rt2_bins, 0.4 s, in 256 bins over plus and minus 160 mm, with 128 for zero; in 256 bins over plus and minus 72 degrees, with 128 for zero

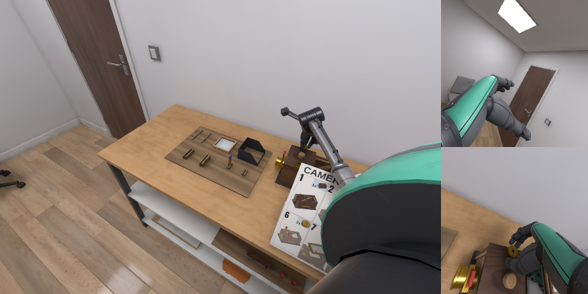R 413 -650 145, -2 0 -100, 23 -97 -1, 28, tips 15 25 125, 24 68 126, 6 68 126, -10 42 56, -22 41 51. L 380 459 682, 69 -71 -15, -69 -58 -44, 96, tips 15 12 123, 21 -106 124, 4 -106 125, -13 -107 122, -28 -104 102. Base. Head -30 41. Camera 75 -42 668, 65 -37 -66, -50 -87 0

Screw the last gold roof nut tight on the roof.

0 129 128 128 130 128 207 177 128 128 128 127 128 128 128 128 128 128 128 132 129 127 131 128 128 128 128 128 128 0 128 128 128 128 128 128 128 128 128 128 128 128 128 128 128 128 128 128 128 128
